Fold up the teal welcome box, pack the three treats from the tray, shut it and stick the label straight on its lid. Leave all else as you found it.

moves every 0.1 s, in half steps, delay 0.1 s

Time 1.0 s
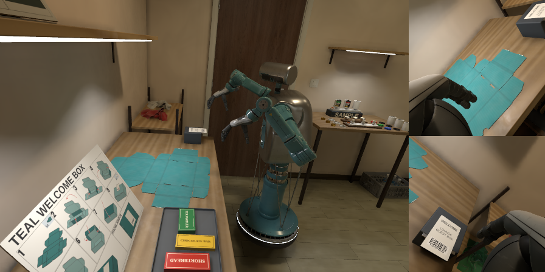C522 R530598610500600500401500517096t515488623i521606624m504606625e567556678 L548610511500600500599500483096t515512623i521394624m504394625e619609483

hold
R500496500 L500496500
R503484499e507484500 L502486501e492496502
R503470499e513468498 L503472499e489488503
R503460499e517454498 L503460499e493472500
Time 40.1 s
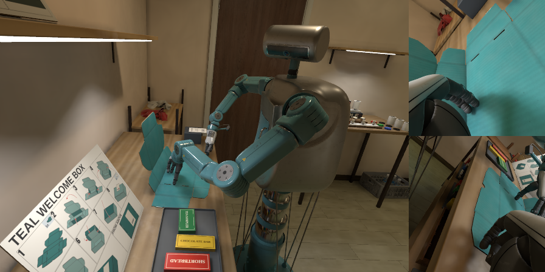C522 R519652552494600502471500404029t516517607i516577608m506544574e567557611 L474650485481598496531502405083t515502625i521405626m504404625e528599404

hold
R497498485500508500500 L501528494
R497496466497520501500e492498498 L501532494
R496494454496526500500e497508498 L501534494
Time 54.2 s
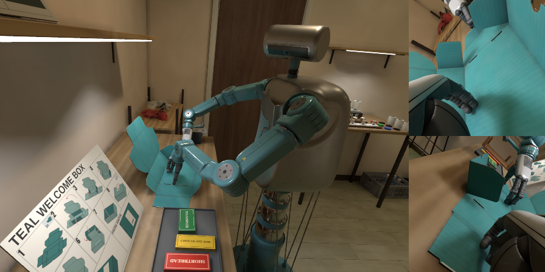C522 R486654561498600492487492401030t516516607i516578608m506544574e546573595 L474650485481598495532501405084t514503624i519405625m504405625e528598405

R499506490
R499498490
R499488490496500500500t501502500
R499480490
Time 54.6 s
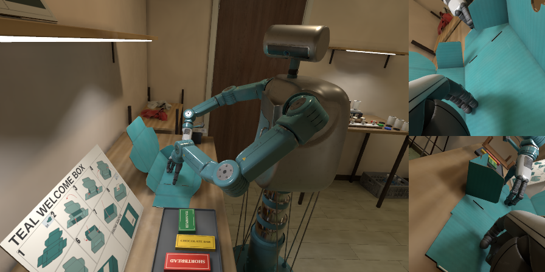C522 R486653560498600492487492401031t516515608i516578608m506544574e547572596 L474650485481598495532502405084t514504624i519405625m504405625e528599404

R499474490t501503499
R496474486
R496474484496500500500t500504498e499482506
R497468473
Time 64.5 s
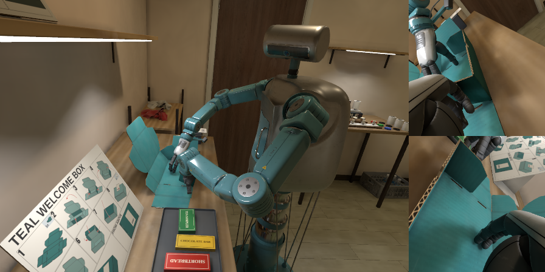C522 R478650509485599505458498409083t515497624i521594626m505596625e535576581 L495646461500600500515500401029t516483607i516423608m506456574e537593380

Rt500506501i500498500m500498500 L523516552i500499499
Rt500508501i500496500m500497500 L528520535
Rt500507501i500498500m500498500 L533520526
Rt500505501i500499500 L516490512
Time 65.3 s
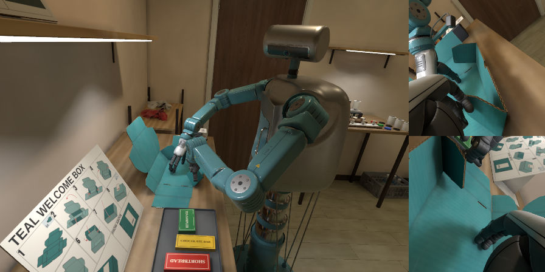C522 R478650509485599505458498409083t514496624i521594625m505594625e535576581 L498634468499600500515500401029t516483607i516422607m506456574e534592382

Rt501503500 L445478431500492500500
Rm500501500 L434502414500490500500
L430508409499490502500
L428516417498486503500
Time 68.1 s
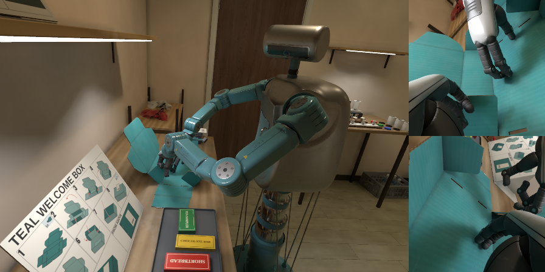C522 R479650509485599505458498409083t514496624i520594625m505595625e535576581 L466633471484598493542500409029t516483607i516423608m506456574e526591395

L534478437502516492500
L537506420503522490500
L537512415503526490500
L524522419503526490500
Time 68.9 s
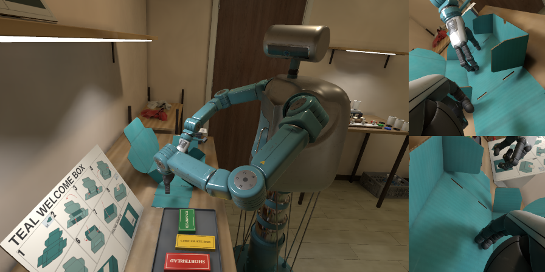C522 R479650509485599505458498409083t514496624i520594625m505595625e535576581 L471640442495600504511505401029t516483607i516423608m506456574e533588379

L480522491
L494506499500502500500
hold
hold
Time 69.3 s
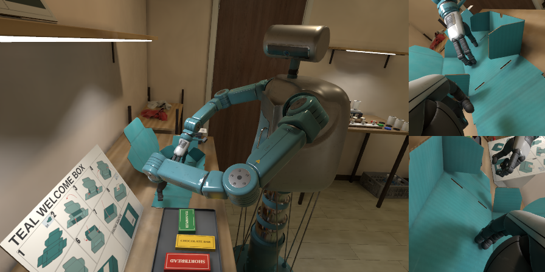C522 R479650509485599505458498409083t514496624i520594625m505595625e535576581 L469643440496600505509506401029t516483607i516423608m506456574e531589382

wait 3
L496504500
hold
hold
L472524488502506497500
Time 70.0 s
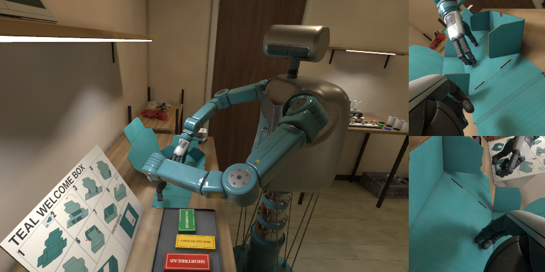C522 R479650509485599505458498409083t514496624i520594625m505595625e535576581 L469643440496600505509506401029t516483607i516423608m506456574e531589382

L451546477506510494500
L458540481506510494500
L482518492
hold
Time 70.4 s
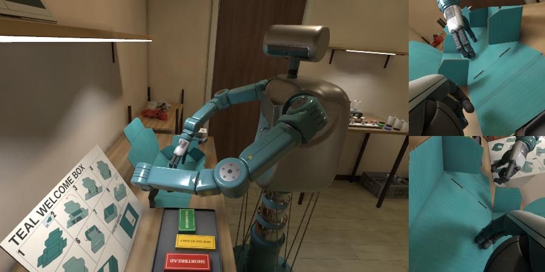C522 R478650509485599505458498409083t515496624i520594625m505595625e535576581 L462649437500600509503509400029t516483607i516423608m506456574e525588392

hold
L497514501
L496526502
L496530502
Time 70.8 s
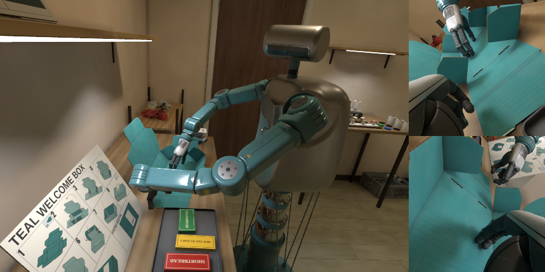C522 R479650509485599505458498409083t514496624i520594625m505595625e535576581 L462651437500600508503508400029t516483607i516423608m506456574e525589393

L497526505
L497518510
L498510515500500500500
L500510521
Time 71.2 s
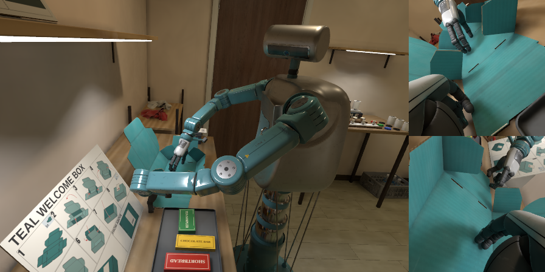C522 R479650509485599505458498409083t514496624i520594625m505595625e535576581 L461654438499600508503508400029t516483607i516423608m506456574e524590395

L501510519
L501510514
L500508512
L500500512503500499500t500498500
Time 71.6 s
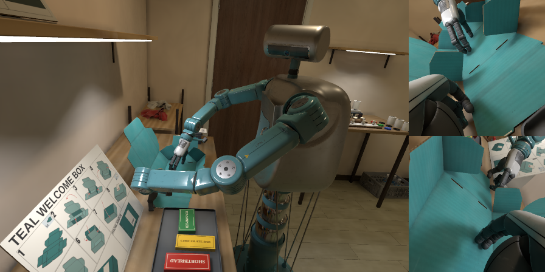C522 R479650509485599505458498409084t514496624i520594625m505595625e535576581 L461654440499600508503508400031t516485607i516423608m506456574e524590396

L500490512
L499480513t500497499
L499474513504500500500
L500474516t501496498
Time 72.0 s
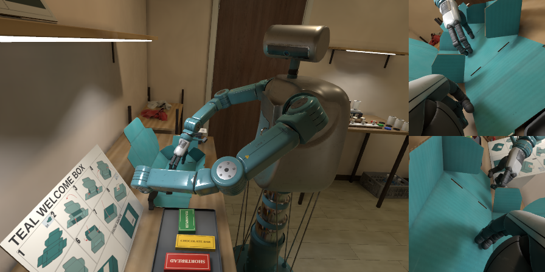C522 R479650509485599505458498409084t514496624i520594625m505595625e535576581 L462652440499600508504508400031t515486608i516423608m506456574e525590393

L500474521505500499500
L499468530t501495497e496490495
L499462541507502500500e496490495
L502462549514502499500t501494497
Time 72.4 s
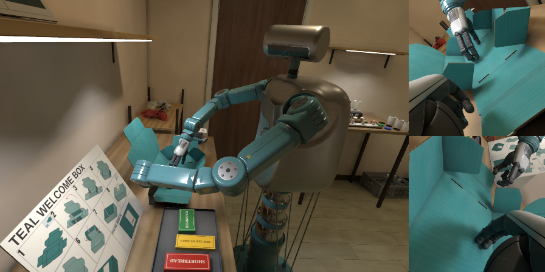C522 R478650509485599505458498409084t514496624i520593625m505595625e535576581 L461645443499599511504511401031t516486608i516423608m506456574e525588391

L505466551523502500500
L505478556528502500500t501495498
L503490548526500499500
L499506509504500498500t501500499
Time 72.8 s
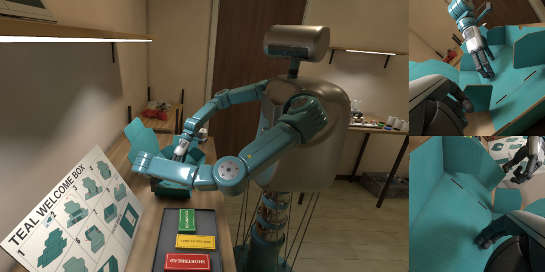C522 R479650509485599505458498409083t514496624i520593625m505595625e535576581 L462636452498597526503526403025t516479605i516423608m506456574e525589392

L498520467483500497500t501502500
L498532443476500498500t501503501
L503538439478500499500t501504501
L523534448485500498500t501504501
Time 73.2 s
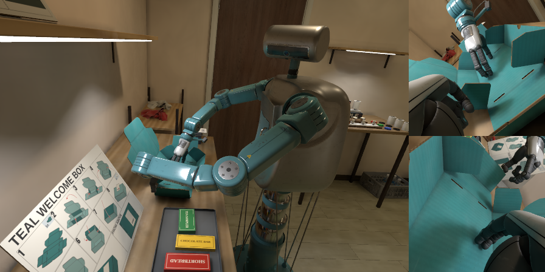C522 R478650509485599505458498409083t514496624i520593625m505595625e535576581 L462640445499599516503516401026t516480605i516423608m506456574e526588390

L545528461t500503501
L562524476498500499500
L565518487e550506446
L542510494
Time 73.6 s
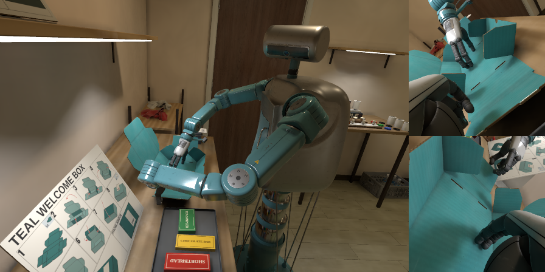C522 R478650509485599505458498409083t514496624i520593625m505595625e535576581 L473646437499599510504510401029t517483607i516423608m506456574e535590379

Lt499500500
hold
hold
hold
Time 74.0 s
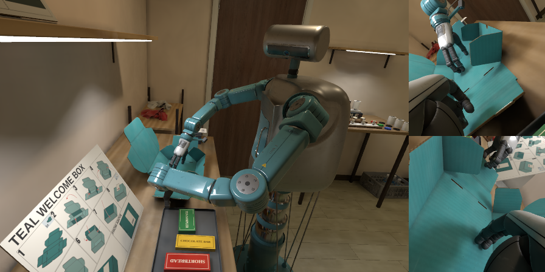C522 R478650509485599505458498409083t514496624i520593625m505595625e535576581 L477646437500599511504511401029t516483607i516423608m506456574e536590377

L496500519
L494498534500502500500
L496496535
L498492527503500499500
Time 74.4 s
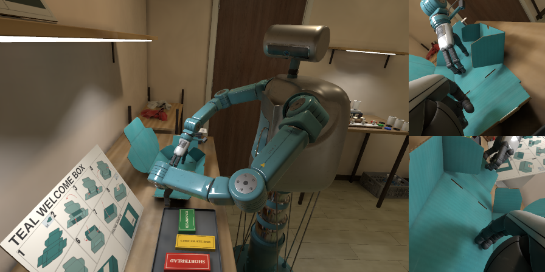C522 R478650509485599505458498409083t514496624i520593625m505595625e535576581 L476646441500599511503511401029t516483607i516423608m506456574e535591379

L498480531509500501500
L499468538516500500500
L499464546522500501500
L500468548528500500500
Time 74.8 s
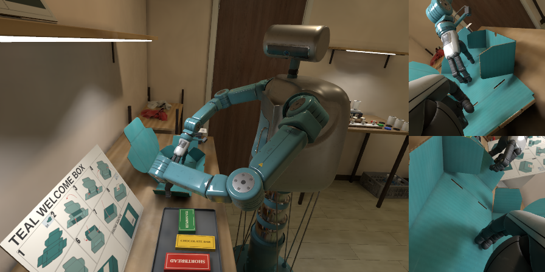C522 R478650509485599505458498409083t514496624i520593625m505595625e535576581 L477640449499598519503519402029t516484607i516423608m506456574e535592381

L500468548528500500500
L501466547525500501500
L501464547522500501500
L501464547521500500500t501500500
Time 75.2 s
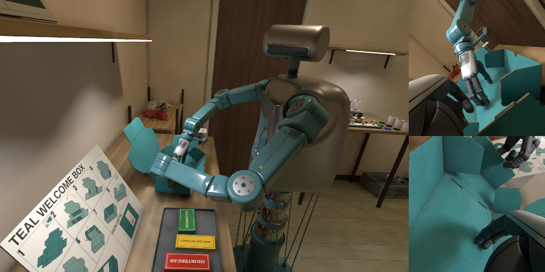C522 R478650509485599505458498409083t514496624i520593625m505595625e535576581 L477633459499593537502537407029t516484607i516423608m506456574e536595383

L500468548521500500500
L500472553519500499500
L500478556519500499500
L501486558518500501500t500499500
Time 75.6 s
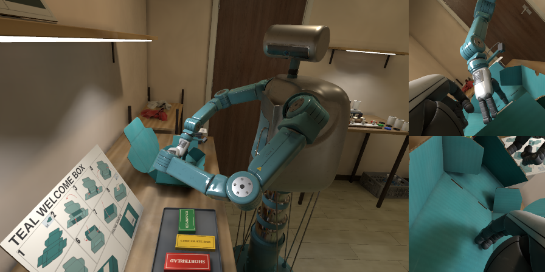C522 R478650509485599505458498409083t514496624i520593625m505595625e535576581 L478625471499587550502550413029t516484607i516423608m506456574e535598388

L500496560516500500500e495514532
L500498553
L497488505493500500500
L495478453478500499500
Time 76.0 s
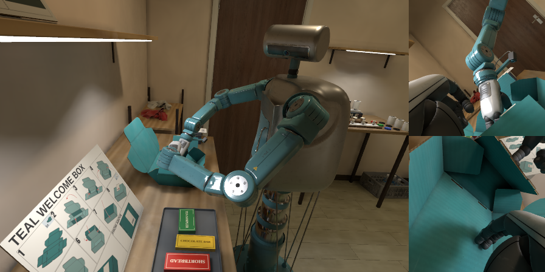C522 R478650509485599505458498409083t514496624i520593625m505595625e535576581 L479623482499582557502557418029t516483607i516423608m506456574e533598392

L491478423470500499500
L493484420470500499500
L493486420470500499500
L493486424473500498500t500501500
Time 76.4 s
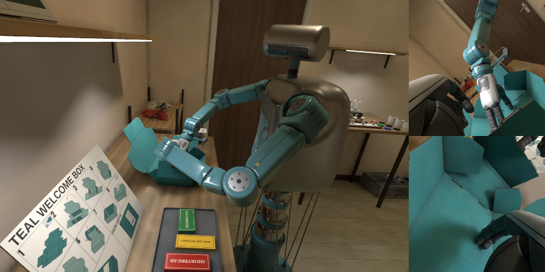C522 R478650509485599505458498409083t514496624i520593625m505595625e535576581 L478619466498592539502539408029t516483607i516423608m506456574e532589382

L493490452483500497500
hold
hold
hold
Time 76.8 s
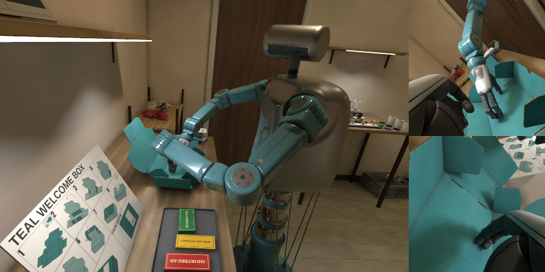C522 R478650509485599505458498409083t514496624i520593625m505595625e535576581 L477617457499596529503529404029t516484607i516423608m506456574e532586379

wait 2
Lt500501504i499497506
Lt503508512i498488514
Lt500518516i499478516
Lt497525512i500477509
L497502498t498520506i501485503
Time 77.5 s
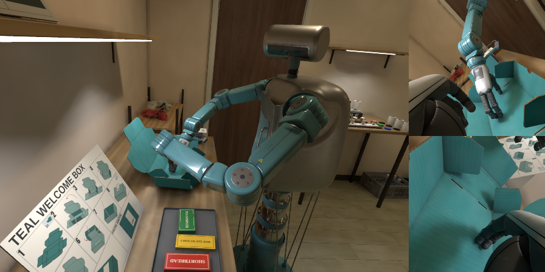C522 R478650509485599505458498409083t514496624i520593625m505595625e535576581 L477617457499596529503529404050t518495621i514405623m506456574e532586379

Lt500512501i501494500
Lt500505499i501498500
hold
R504518505t501507501i501497500m500496500 Lt499494501i500503501
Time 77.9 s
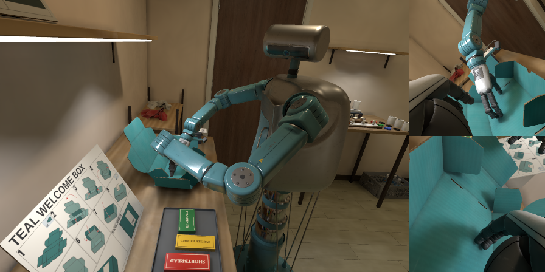C522 R478650509485599505458498409083t514496624i520593625m505595625e535576581 L477617457499596529503529404071t516512623i515395624m506456574e532586379

R506480506t501520502i501489501m500491500 L497502501t499490501i499505501
R509436505502502497500t502536499i501478500m500486499 Li500506501
R507402504498506496500t503544493i500471498m500483498 Li500504500
R509406508493512492500t503535491i500476496m500485498 Lt500499500i500500499
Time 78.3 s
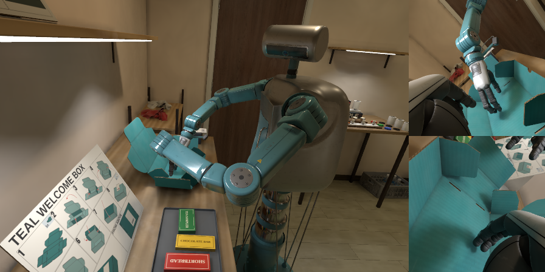C522 R480641510486599506457499410047t515520625i521579626m505585625e536571585 L477617457499596529503529404057t515503624i515404627m506456574e532586379

R505432512487518486500t499480501i500512500m499505501
R503460515484522484500 L499502502499498502500i500496498
R501484510488514489500 L500502504i500496498
R501496503m500504500 Lt500499500i500494498
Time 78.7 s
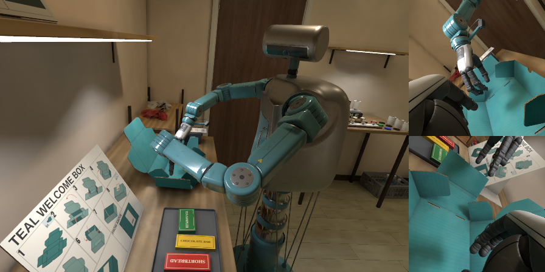C522 R481629512496600498445496416053t515515625i521582625m504585625e538567590 L477617457498596529503529404056t515503624i515407627m506456574e532586379

Lt500491501i500499500m500500499
R500500500 Lt500500501i500495498m499500500
R500500500500502500500 L501500503t500501500i500497498
R501496505496506495500 L509500517494496503500i500497498m500500501
